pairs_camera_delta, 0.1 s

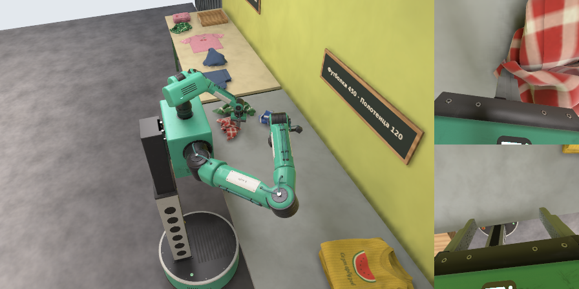R 291 49 1472, 14 72 68, 24 65 -73, 110. L 159 -127 2319, 3 73 68, -98 -10 14, 0. Base. Camera 2297, -6 -73 -68

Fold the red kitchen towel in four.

R: position x=+1 y=+0 z=+0 | L: position x=+0 y=-7 z=-7 rotation rx=-0.2 ry=-1.2 rz=-1.7 grip=+15 | base forward=+0 left=+0 turn_left=+0.0
